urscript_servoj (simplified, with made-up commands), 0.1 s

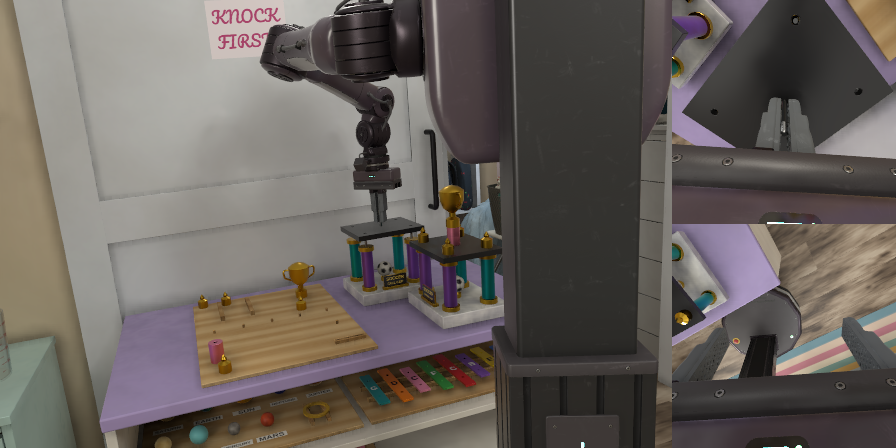R joints 120 46 -112 122 -79 17 163, 407 -177 335, 0 0 -100, 0 -100 0, 110. L joints 98 38 -119 80 -67 10 107, 553 252 196, 0 -1 -100, 44 90 0, 5. Torso joints 816. Base. Camera -740 181 459, 97 14 -21, 12 -99 -9
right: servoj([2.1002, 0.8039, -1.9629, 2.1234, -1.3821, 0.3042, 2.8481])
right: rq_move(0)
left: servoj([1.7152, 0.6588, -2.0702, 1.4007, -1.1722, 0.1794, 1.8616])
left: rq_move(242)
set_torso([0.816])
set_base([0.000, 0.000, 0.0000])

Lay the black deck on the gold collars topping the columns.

left: servoj([1.7111, 0.6604, -2.0703, 1.4011, -1.1693, 0.1763, 1.8608])
left: rq_move(255)
set_base([0.000, 0.000, 0.0004])
